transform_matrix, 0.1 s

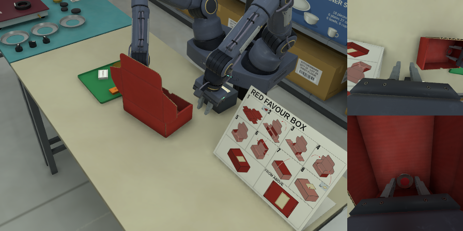R 518 -147 20, -1 0 -100, 100 0 -1, 52. L 516 183 182, 0 -21 -98, -1 -98 21, 24. Base. Camera 1346 783 1052, -56 -50 -67, -68 74 1
right matrix: 0.004 1.000 -0.007 0.518 1.000 -0.004 -0.001 -0.147 -0.001 -0.007 -1.000 0.020; gripper: 0.052
left matrix: 1.000 -0.008 -0.005 0.516 -0.009 -0.978 -0.208 0.183 -0.003 0.208 -0.978 0.182; gripper: 0.024
base: 0.000 0.000 0.000

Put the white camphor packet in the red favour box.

right matrix: 0.012 1.000 -0.008 0.518 1.000 -0.012 0.000 -0.149 -0.001 -0.008 -1.000 0.073; gripper: 0.067
